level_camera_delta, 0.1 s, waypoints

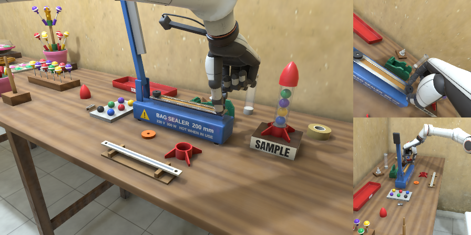R 119 239 602, 0 100 0, 53 0 85, 14, tips 14 41 177, 29 88 178, 9 63 100, -14 57 90, -30 58 80. Base. Camera 344, 0 42 91, 100 0 0

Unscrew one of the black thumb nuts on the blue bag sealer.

R500499500501500501486t507514496i495485496m500500500r500500500l500500499 B500500500
